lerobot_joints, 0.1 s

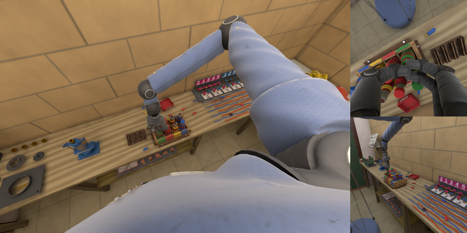R joints 87 20 -115 120 -69 -16 122, 526 -9 981, 0 0 -100, 40 92 0, 0, tips 0 -6 155, 15 3 156, -15 3 156. Torso joints 940. Base. Head -15 57. Camera 124 -22 1742, 52 -14 -84, -26 -97 0
{"j1.pos": 86.6, "j2.pos": 20.0, "j3.pos": -115.2, "j4.pos": 120.4, "j5.pos": -68.5, "j6.pos": -16.2, "j7.pos": 121.8, "grip.pos": 0, "thumb_x.pos": 0.0, "thumb_y.pos": -6.0, "thumb_z.pos": 154.7, "index_x.pos": 15.2, "index_y.pos": 3.0, "index_z.pos": 156.3, "middle_x.pos": -15.2, "middle_y.pos": 2.9, "middle_z.pos": 156.4, "t1.pos": 939.9, "forward.pos": 0.0, "left.pos": 0.0, "turn_left.pos": 0.0, "pan.pos": -14.9, "tilt.pos": 56.9}

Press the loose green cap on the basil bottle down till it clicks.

{"j1.pos": 86.5, "j2.pos": 20.1, "j3.pos": -115.1, "j4.pos": 120.6, "j5.pos": -68.6, "j6.pos": -16.3, "j7.pos": 121.9, "grip.pos": 0, "thumb_x.pos": 0.0, "thumb_y.pos": 0.5, "thumb_z.pos": 152.1, "index_x.pos": 15.2, "index_y.pos": -2.3, "index_z.pos": 154.7, "middle_x.pos": -15.2, "middle_y.pos": -2.6, "middle_z.pos": 154.8, "t1.pos": 940.0, "forward.pos": 0.0, "left.pos": 0.0, "turn_left.pos": 0.0, "pan.pos": -14.9, "tilt.pos": 56.9}
